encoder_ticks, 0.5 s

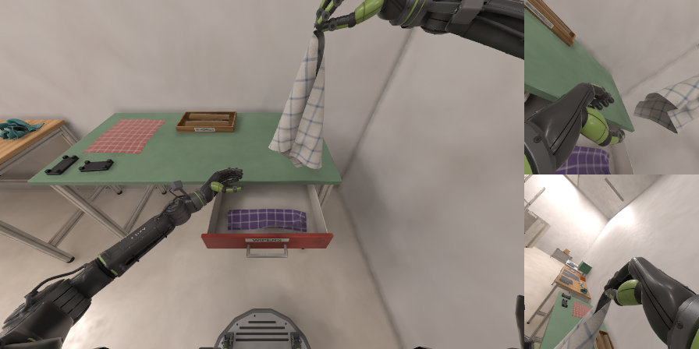R joints 127 37 -123 59 28 67 98, 556 -119 1385, 11 82 -56, 7 56 83, 0, tips 13 44 124, 20 50 125, 3 49 126, -12 47 122, -28 49 110. L joints 24 41 -43 94 -31 12 165, 531 81 964, 12 -99 -1, -99 -12 0, 60, tips 15 -9 124, 21 -85 126, 4 -85 125, -13 -84 122, -27 -87 109. Torso joints 448. Base. Head 0 45. Camera 105 0 1419, 71 0 -71, 0 -100 0
3499,2472,653,2719,2366,2807,3161,0,13,44,124,20,50,125,3,49,126,-12,47,122,-28,49,110,2318,2509,1561,3120,1698,2190,3930,60,15,-9,124,21,-85,126,4,-85,125,-13,-84,122,-27,-87,109,448,0,0,2048,2047,2560

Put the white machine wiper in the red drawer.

3482,2456,660,2678,2368,2857,3163,0,19,72,110,19,33,117,5,39,121,-12,47,122,-28,49,110,2339,2509,1545,3095,1725,2215,3912,61,15,-9,124,21,-85,126,4,-84,126,-13,-84,122,-27,-87,109,449,0,0,2048,2047,2560
